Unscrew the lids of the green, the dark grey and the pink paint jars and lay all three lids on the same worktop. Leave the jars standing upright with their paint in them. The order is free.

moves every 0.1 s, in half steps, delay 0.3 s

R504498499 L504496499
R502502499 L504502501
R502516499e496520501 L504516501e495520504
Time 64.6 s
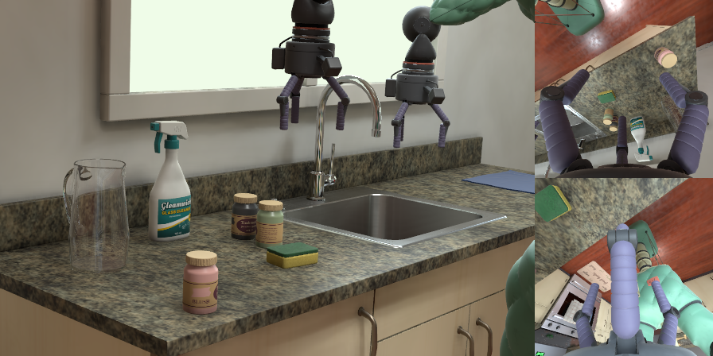C510 R579564698500600500567500574102e658466683 L520548624500600500433500426102e584464569

R503534501e496540501 L503536501e495538504
R504552501e497554503 L502552499e495554504
R504560501e495558504 L502558499e495558504
R504558499e494558502 L504556499e497558503
R504548499e496554501 L504548499e497554503
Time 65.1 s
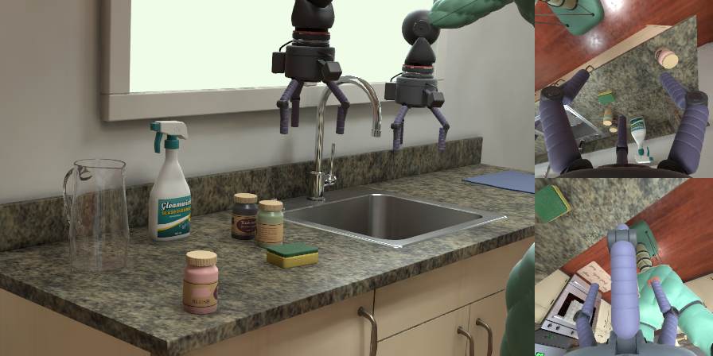C510 R579565698500600500567500574102e657469683 L520550625500600500433500426102e584466569

R502530499e500544500 L504530499e499544503
hold
hold
L503496501
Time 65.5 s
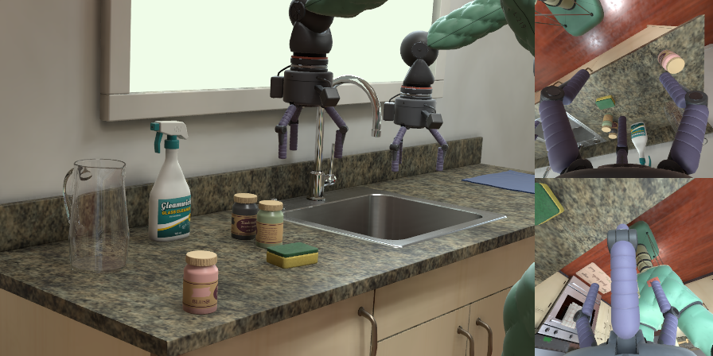C510 R579576698500600500567500574102e657479683 L520560625500600500433500426102e584476569

hold
hold
R492502509500498506500 L506502517500518500500
R479504519499496511500 L510506537500538500500
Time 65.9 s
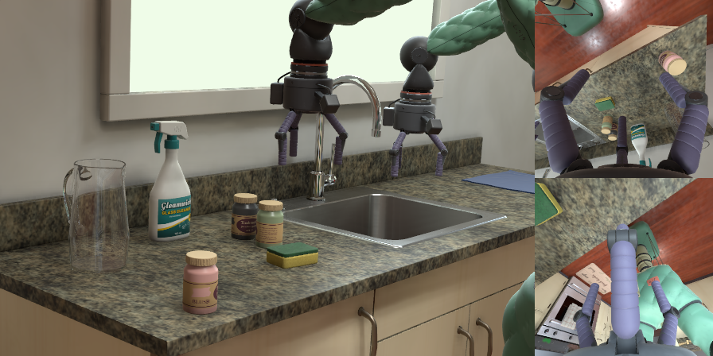C510 R579578698500600500567500574102e658481683 L520563624500600500433500426102e584479569

R459510534500494519500 L514514569500568500500
R441516546498492526485 L518520593500592500466
R427522560498490532500 L521524615501616502500
R419524566500490538500 L525528629501630502500
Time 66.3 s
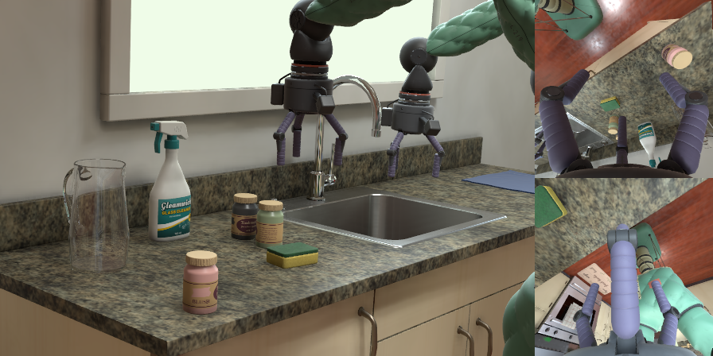C510 R577579700497600500566502575102e657482683 L521564628500600500424500435102e584479570

R413524568500490540500 L527530636503638501500
R411526569503490541500 L528532638502642499500
R410530567503488543500 L526530639502642499500
R410536565503488543500 L525530641500642500500
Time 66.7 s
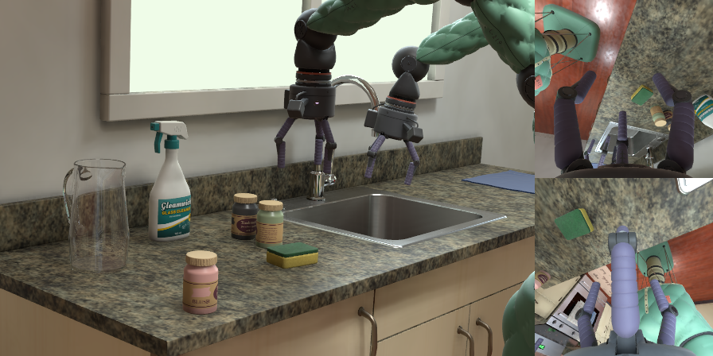C510 R564583709479598498560515579091e654486688 L524569648500600500400500497078e579482581

R411542563503490543500 L525530641502642499500
R414548559505490542500 L527532641502644499500
R415554555505490542500 L526532639503644501500
R419558549505490542500 L526530637503642501500
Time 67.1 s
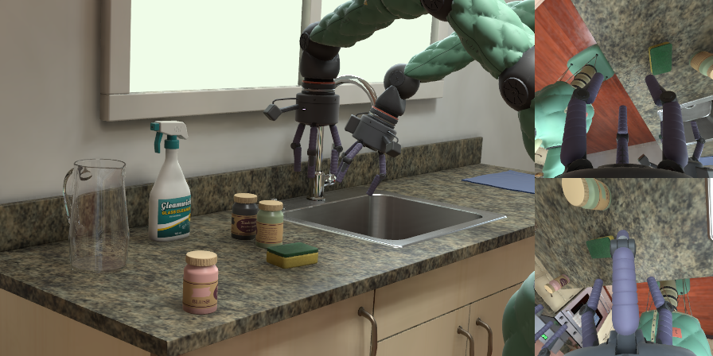C510 R548589721457590497550527583087e648493694 L528574671500600499431501572068e574488598

R426558545507492540500 L524528625503634501500
R436554537508494537500 L519524611502624499500
R452544528506496532500 L515520585502604499500
R466532519506496525500 L512512563502582499500
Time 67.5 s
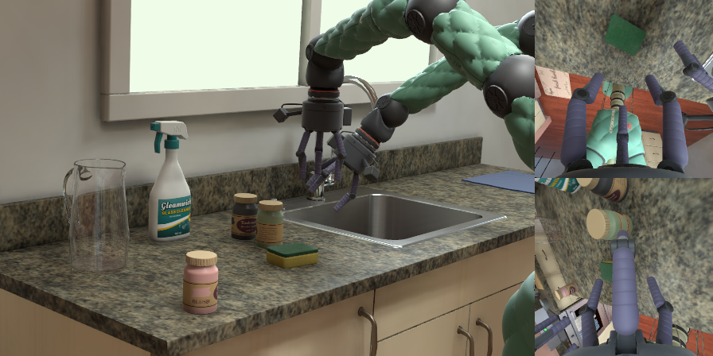C510 R533599730437577495537536586087e641504702 L532580695500600499509501600068e572497618

R480516509 L507506535503550501500
hold
R497498499
hold
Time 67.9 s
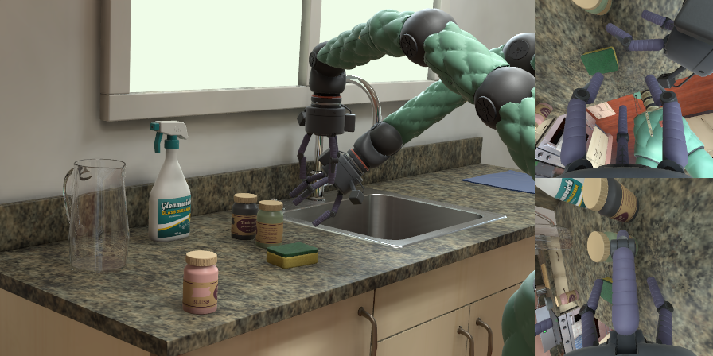C510 R526606735426567495529538588087e637516706 L534584709501600499559500580068e573507632

hold
L501498497
hold
hold
R502494493 L503494495
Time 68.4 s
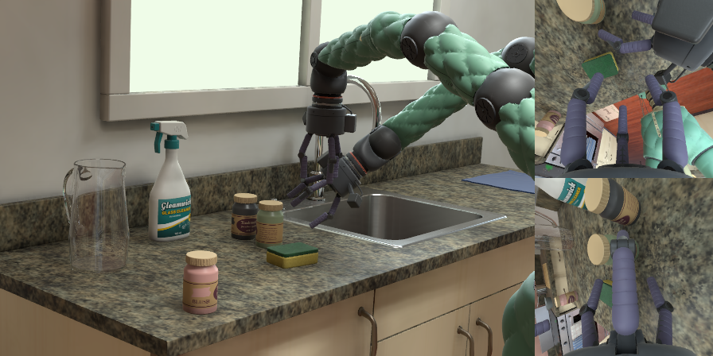C510 R524607736424565496527538589087e636518707 L535584712500600500567500574068e573508633

hold
L503494495
R503496495
hold
hold
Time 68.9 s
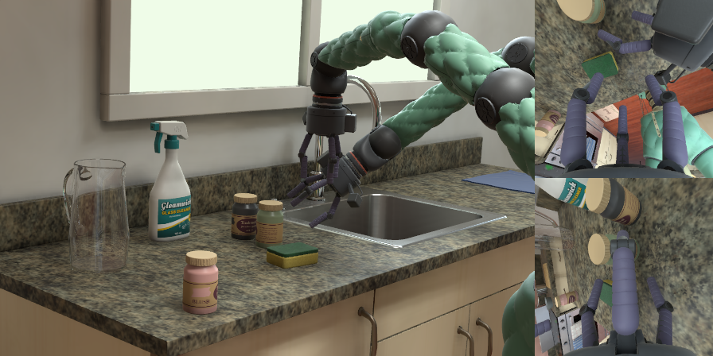C510 R524607735424564496527538589087e636518706 L535584711500600500567500574068e573508633

R498500492 L498494492
R492506488 L491490486
R482514483 L485488480
R474522483 L484486476
R466526486 L485488480
R463528491 L488490483
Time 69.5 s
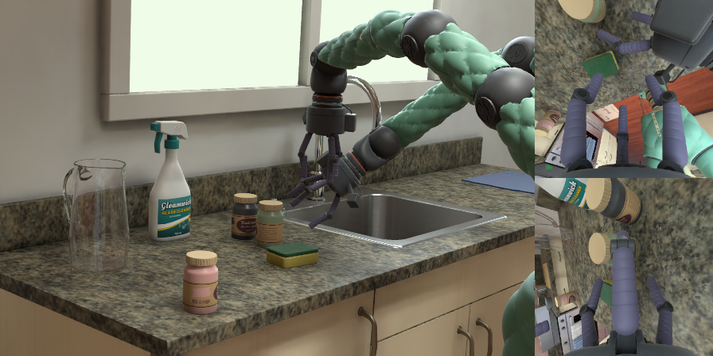C510 R524608734424564496527538588087e636518706 L534583711500600500567500574068e573507632

R464526493 L492492488
R471522495 L495492491
R482514497
R491506499501500502460
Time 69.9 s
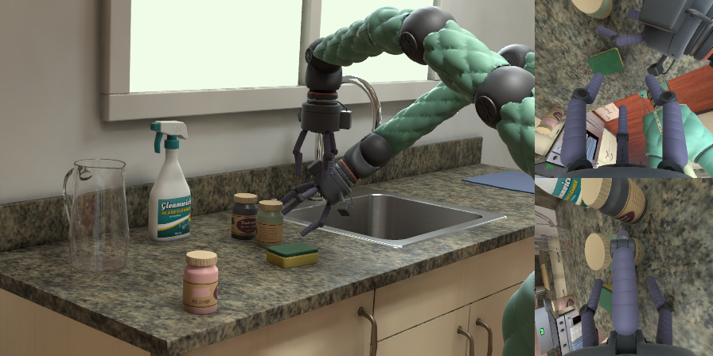C510 R518612732424565496527538588087e631523705 L532582708500600500567500574068e572506630

R497500499501500502460
R499500498500500500460
hold
R501498497500500500460
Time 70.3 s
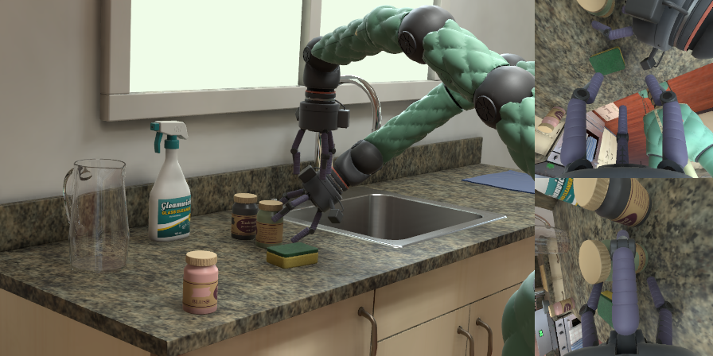C510 R514616732424564496527538589087e627527705 L531581707500600500567500574068e572506629

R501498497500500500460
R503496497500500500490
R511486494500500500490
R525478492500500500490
